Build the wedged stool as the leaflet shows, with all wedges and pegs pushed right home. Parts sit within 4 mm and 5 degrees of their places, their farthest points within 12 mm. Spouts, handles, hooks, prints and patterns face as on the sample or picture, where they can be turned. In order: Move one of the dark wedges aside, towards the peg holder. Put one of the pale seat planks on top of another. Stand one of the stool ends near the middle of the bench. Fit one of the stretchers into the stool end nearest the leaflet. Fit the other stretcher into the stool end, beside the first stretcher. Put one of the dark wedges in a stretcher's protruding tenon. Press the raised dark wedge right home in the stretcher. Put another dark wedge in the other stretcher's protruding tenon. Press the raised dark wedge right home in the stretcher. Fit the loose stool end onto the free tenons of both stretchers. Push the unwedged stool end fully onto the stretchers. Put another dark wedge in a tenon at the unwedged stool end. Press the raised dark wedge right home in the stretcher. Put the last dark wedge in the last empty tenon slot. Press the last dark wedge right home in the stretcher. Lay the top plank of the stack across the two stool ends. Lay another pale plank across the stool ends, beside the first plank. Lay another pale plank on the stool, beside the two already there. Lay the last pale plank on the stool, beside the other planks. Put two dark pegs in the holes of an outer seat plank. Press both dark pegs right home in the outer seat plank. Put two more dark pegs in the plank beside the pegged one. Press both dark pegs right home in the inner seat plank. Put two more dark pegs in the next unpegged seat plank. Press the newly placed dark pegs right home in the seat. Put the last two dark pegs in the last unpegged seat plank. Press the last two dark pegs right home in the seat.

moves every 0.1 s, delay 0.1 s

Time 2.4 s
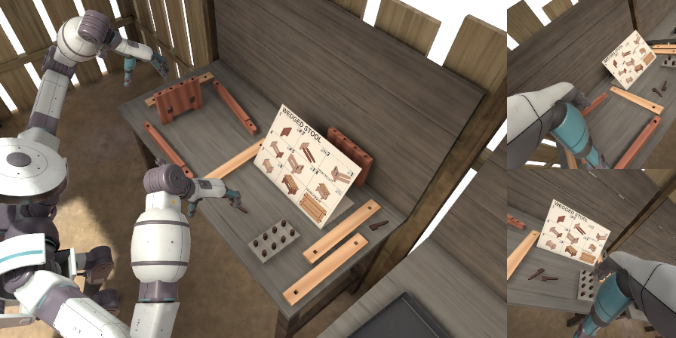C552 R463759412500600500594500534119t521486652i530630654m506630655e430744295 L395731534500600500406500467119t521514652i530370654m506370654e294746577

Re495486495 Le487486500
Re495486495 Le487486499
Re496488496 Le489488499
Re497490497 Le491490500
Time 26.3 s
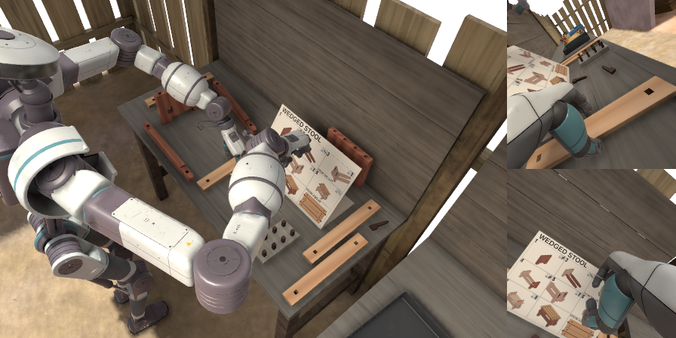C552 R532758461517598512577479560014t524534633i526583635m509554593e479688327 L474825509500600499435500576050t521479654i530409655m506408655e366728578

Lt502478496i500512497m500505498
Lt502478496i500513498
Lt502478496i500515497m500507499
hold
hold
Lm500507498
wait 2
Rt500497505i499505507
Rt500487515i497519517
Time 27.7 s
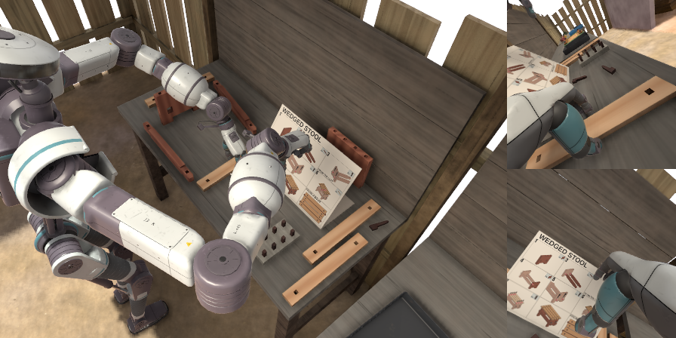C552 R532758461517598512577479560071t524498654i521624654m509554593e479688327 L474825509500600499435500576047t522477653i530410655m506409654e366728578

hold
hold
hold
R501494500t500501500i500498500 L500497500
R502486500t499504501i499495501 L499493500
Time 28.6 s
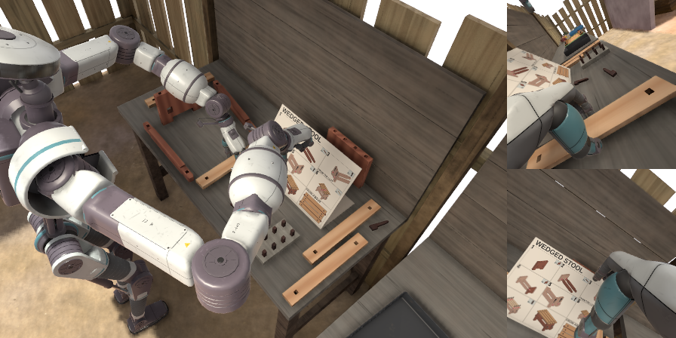C552 R533748461517598512577479560069t521494653i521614657m509554593e479686327 L473820510500600499435500576047t522477653i530410655m506409654e365724580

R522467512t500510500 L494451508e489473511
R531477516t500510500i500497499 L494449509e487472511
R539489521t500511500i500493500 L494449512e486473511
R545495525t500511500i500491500e516488533 L496450515e486475510
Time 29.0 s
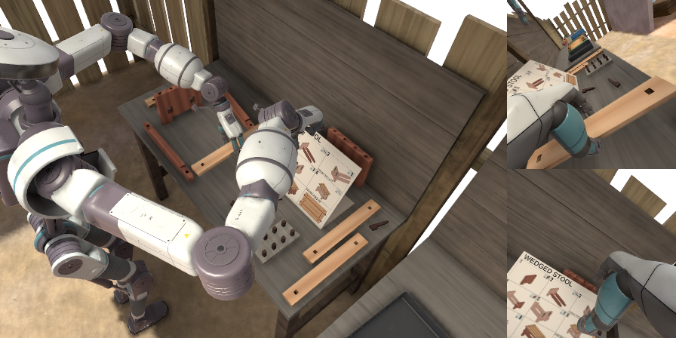C552 R542734466516598512577480560054t521508653i522611655m509554593e482680332 L471800513500600500435500576047t522477653i530410655m506409654e360713585

R548500526t500509500i500490500e517490537 L499457522499501501500e487481508
R548499525t500502500i500491500e516492538 L502464530e489486506
R548500524t500502500i500496500e515495538 L506473540500502500500e490493504
R548502522t500499500e513498538 L508479546e493497502
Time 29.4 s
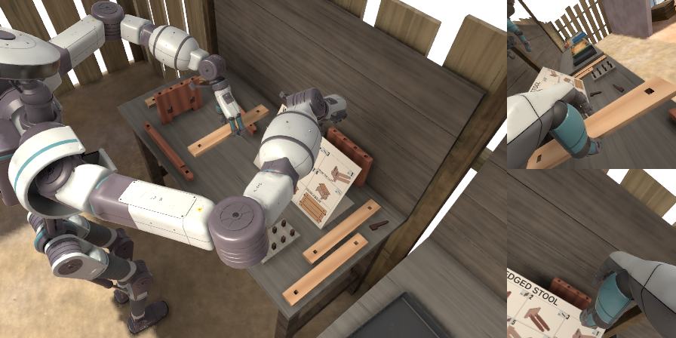C552 R562732476516598512577480560037t521518653i522599655m509554593e489676348 L470781522500600499436500577047t522477653i530410655m506409654e354704588

R547503516501501499500t500505499i500495499m500500498e511500534 L507484549500502500500e493499502
R545508509t500501500i500498500m500501500e509503528 L503488549e492499503
R537518501t500503500i500497500 L493493547500501501500e486500505
R528527497t500499500i500501500m500500501 L483493544e479500507
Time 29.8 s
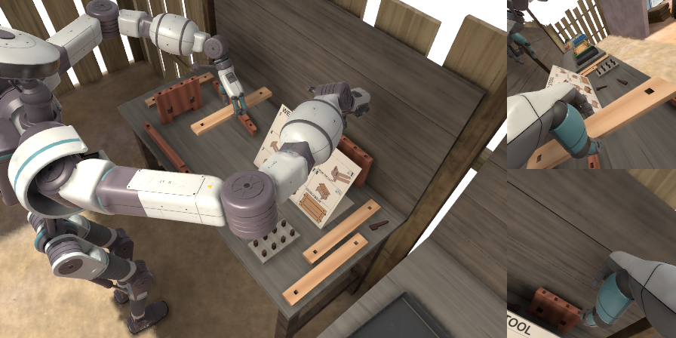C552 R582734484516598512578480560033t521521653i522594654m509554592e494675363 L473774542500600499438501579047t522477653i530410655m506409654e351704589

R518538497 L473496543501501500500e470500508
R509549499t500499500 L466500541e466500508
R505553501 L464501541e464500508
R505553502 L463501541e465501507
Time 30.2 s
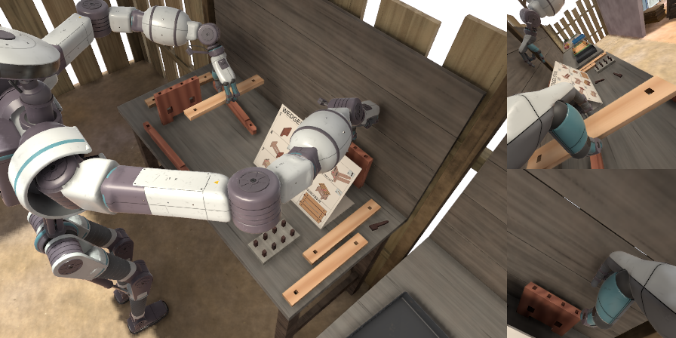C552 R590749483516598512578480560034t521520653i522595654m509554593e496682369 L462773561500600499439501580047t522477653i530410655m506409654e339704593

R504549504 L464502541500501501500e467501505
R505541505 L464500541e468499504
R504532505 L464500540500501500500e470499503
R503526505 L463501540e471500502
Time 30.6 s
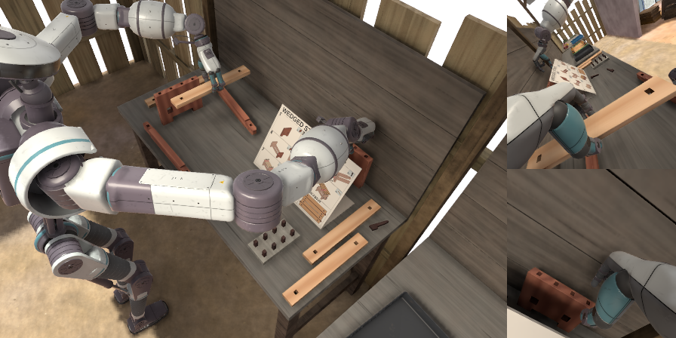C552 R593769485517598512578479560034t521520653i522595654m509554593e497690374 L447774579500600499440500580047t522477653i530410655m506409654e324705595

R502513505 L464500541e473499501
R501508503 L464501541500501501500e476499500
L463502541e478499500
L464501540e479499499
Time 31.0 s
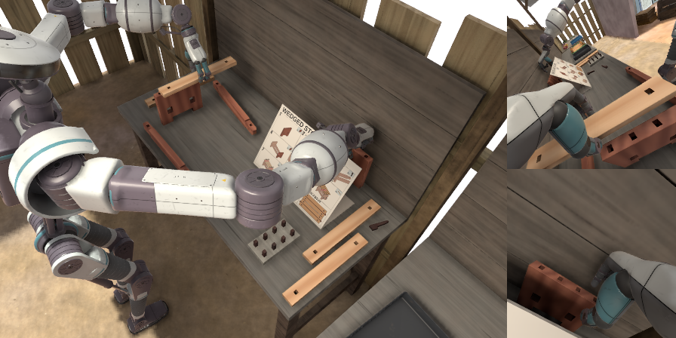C552 R593777487517598512578479559034t521520653i522595654m509554593e498694378 L431774596501600499441501581047t522477653i530410655m506409654e311705595

R500500500 L464501540e481499499
R500500500 L464501540e483499499
L466506538500501501500e487501499
L470510535e491503499
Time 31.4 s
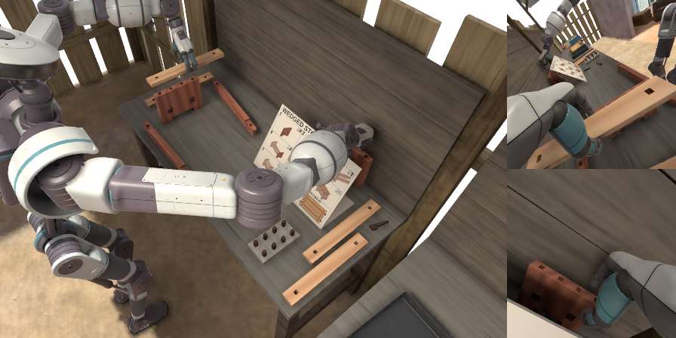C552 R593777487517598512578479559034t521520653i522595654m509554593e498694378 L415775613500600499441501581047t522477653i530410655m506409654e303704595

L476521529e497506499
L482531522e501510499
L488542516e506515499
L492549512501501500500e509518498
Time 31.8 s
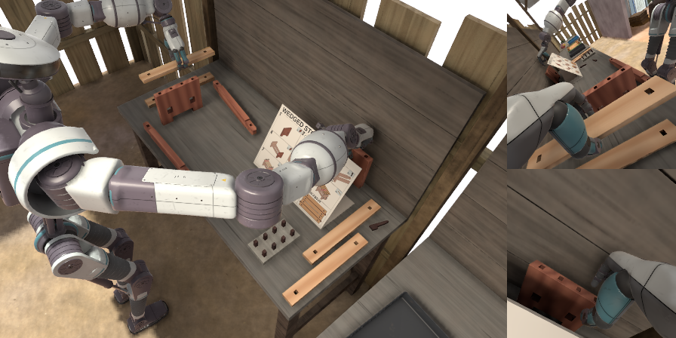C552 R594777487517598512578479559034t521520653i522595654m509554593e498694378 L405784626500600498442501581047t522477653i530410655m506409654e301707594

L495550509e512519498
L496547507t501478496e513519498
L497541505e511517498
L498531503e509514498
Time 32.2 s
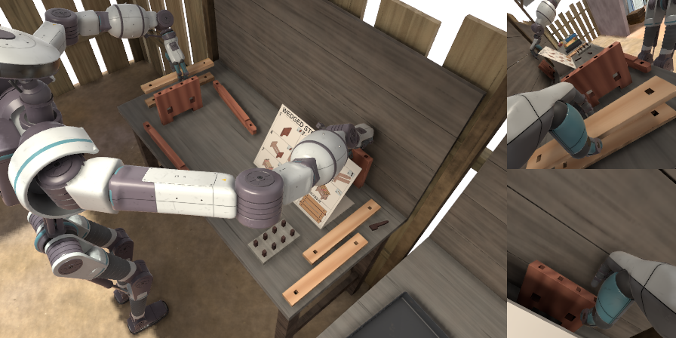C552 R594777487517598512578479559034t521520653i522595654m509554593e498694378 L402805631500600499443501582047t522477653i530410655m506409654e306716594

L499518502
L500509501
L499504499
hold
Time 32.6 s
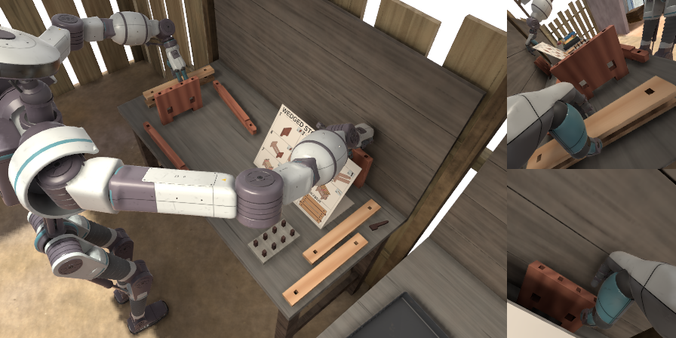C552 R594777487517598512578479559034t521520653i522595654m509554593e498694378 L401815632500600499443501582047t521477653i530410655m506409654e309720593

hold
hold
L500501500
L500503500
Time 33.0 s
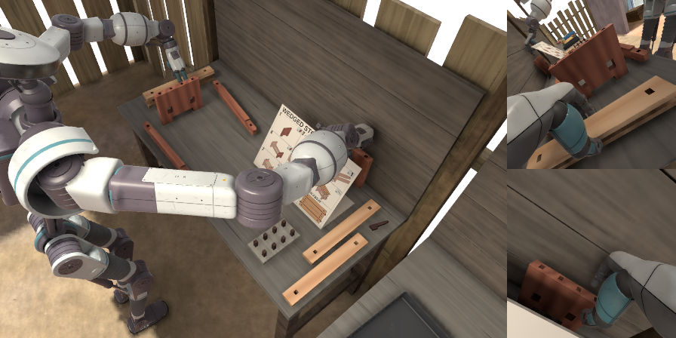C552 R594777487517598512578479559034t521520653i522595654m509554593e498694378 L401815632500600499443501582047t521477653i530410655m506409654e309720593

L500505499
L500507499
L500509500501499500500
L499509500
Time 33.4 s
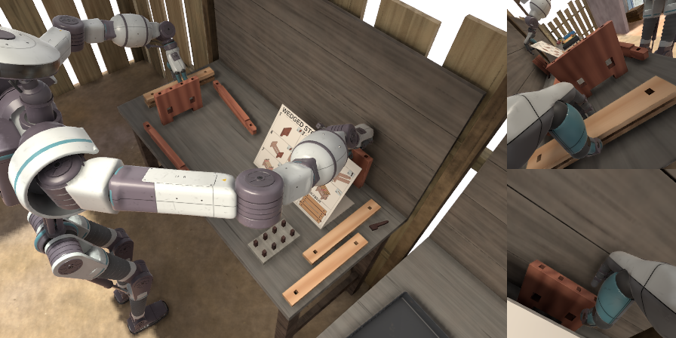C552 R594777487517598512578479559034t521520653i522595654m509554593e498694378 L401817632500600499443501582047t521477653i530410655m506409654e309722593

L499507499
L500504499t501483497i499511498m500505499
Lt500494499i500504499m500502499
Lt500501500i500499500m500499500
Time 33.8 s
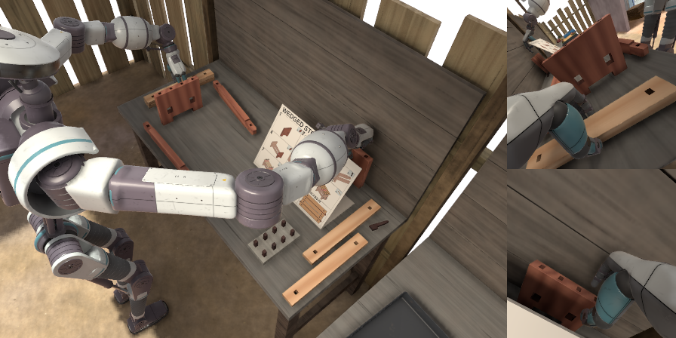C552 R593777487517598512578479559034t521520653i522595654m509554593e498694378 L401820632500600500442500581047t521477653i530410655m506409654e309723592

L500502500
Li500499500m500499500
Lt500501500i500499500m500499500
Lt500502500i500497500m500497500
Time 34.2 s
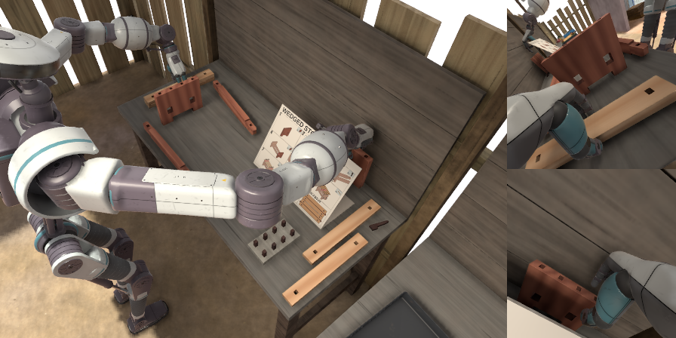C552 R594777487517598512578479559034t521520653i522595654m509554593e498694378 L401821631500600500442500581050t521479653i530408655m506408654e310723592

Lt500506500i500492500m500494500
Lt500508500i500491500m500491500
Lt500508500i500491500m500491500
Lt500504500
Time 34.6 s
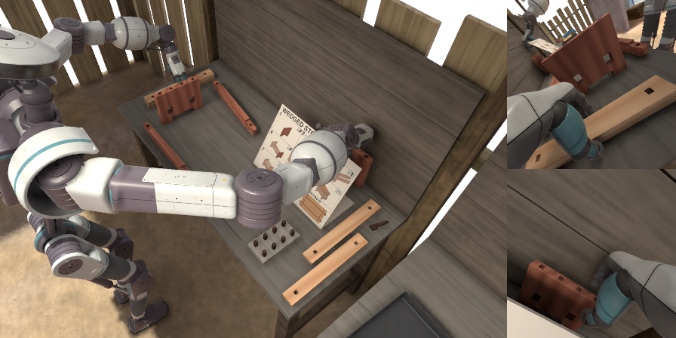C552 R593777487517598512578479559034t521520653i522595654m509554593e498694378 L401821631500600500442500581063t521484653i530401655m506401654e310723592

hold
hold
hold
R500502501500500499500
R500504502
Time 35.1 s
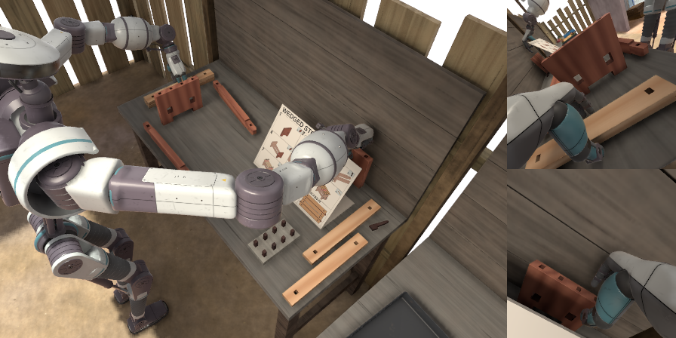C552 R594777487517598512578479559034t521520653i522595654m509554593e498694378 L401821631500600500442500581072t521488653i530396655m506396654e310723592

R501507503501500499500
R502509504
R501510505501500498500
R500510506501500498500
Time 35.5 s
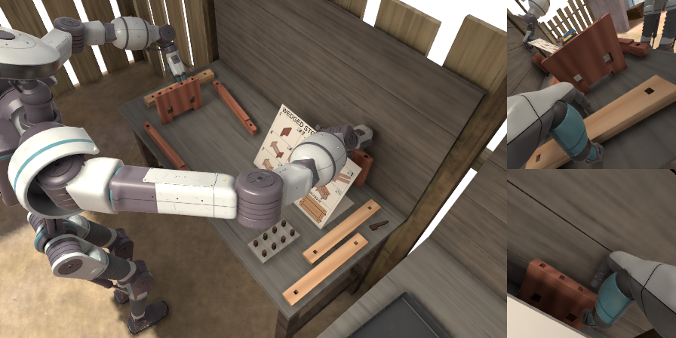C552 R594780488518597513577478559034t521520653i522595654m509554593e498696379 L401821631500600500442500581072t521488653i530396655m506396654e310723592

R498508506501500499500
R497506507
R496504508i500502500
R495505508
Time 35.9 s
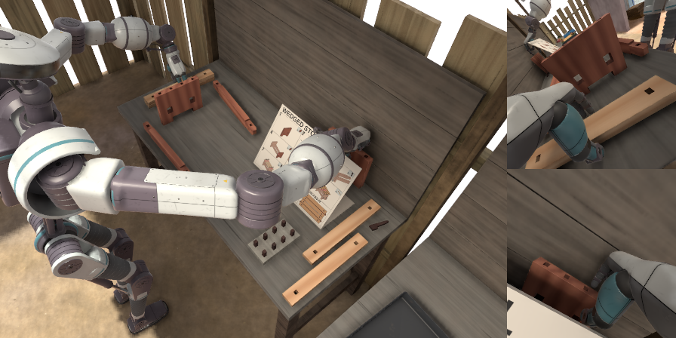C552 R593783490520597514577475559033t521520653i522594654m509554593e498698381 L401821631500600500442500581072t521488653i530396655m506396654e310723592

R495504508
R494504509i499504500
R494504509499500501500i499504501 L501500500
R494504509498500502500i499504501
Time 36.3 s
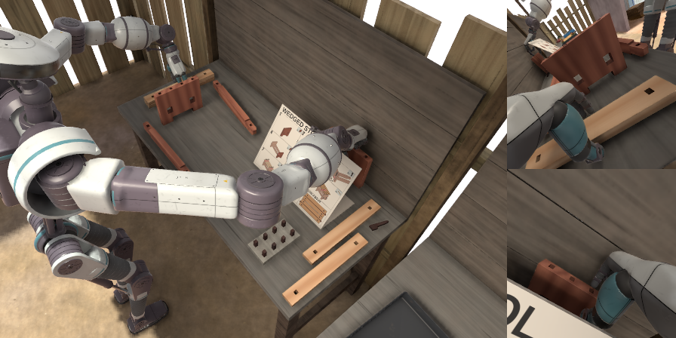C552 R591785493520597514577475559034t521520653i521594654m509554593e498700382 L401821631500600500442500581072t521488653i530396655m506396654e310723592

R494502510498500503500i500504500e501494510
R494502509e501494510
R496501507498500502500e500496507
R497501505i500505500e500498506
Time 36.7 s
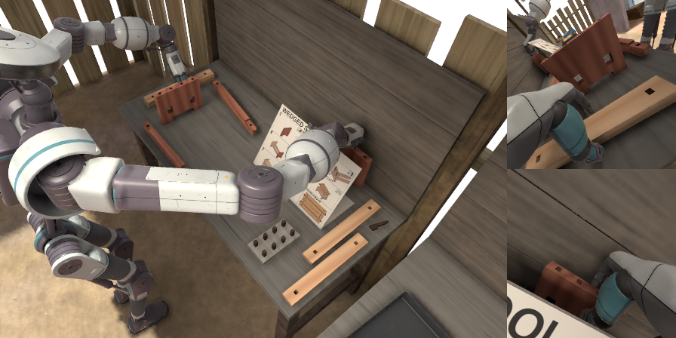C552 R588786496518598513578478559034t521520653i521594655m509554593e499699385 L401821631500600500442500581072t521488653i530396655m506396654e310723592

hold
hold
hold
hold
R500502503499499501500
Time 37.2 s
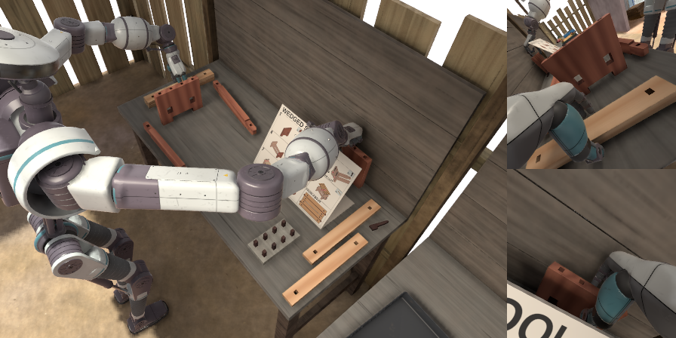C552 R587786497517598512578480559034t521520653i521595655m509554593e499698386 L401821631500600500442500581072t521488653i530396655m506396654e310723592

R499504503498499502500
R497507504498499503500
R497509504497499504500t500502500i500501500
R498509503497499504500t500505500i501495500
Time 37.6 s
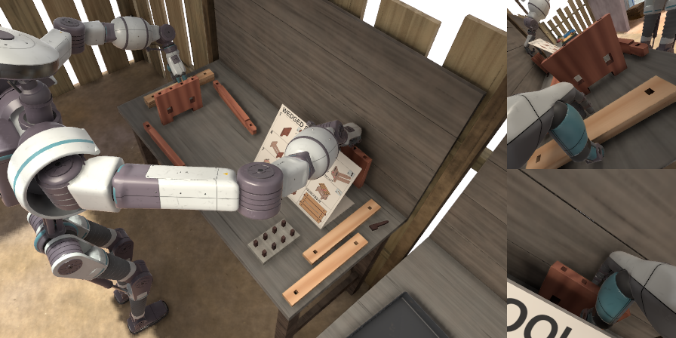C552 R586788498514598510578482560035t521520653i521596655m509554593e499699387 L401821631500600500442500581072t521488653i530396655m506396654e310723592

R499507503498500503500t500508500i501491500
Rt500510500i501489500
Rt500510500i501488500
Rt500510500i501489500
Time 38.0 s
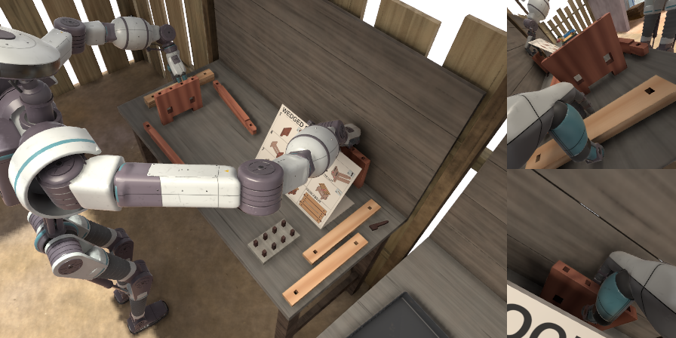C552 R586790499511599508579486560020t521529653i522586655m509554593e499699390 L401821631500600500442500581072t521488653i530396655m506396654e310723592

Rt500510500i501495500
Rt500503500i501495500
Rt500503499i501493499m500500499
Rt501514495i503481494m500500497 L500500500t500497500i500501500m500502500
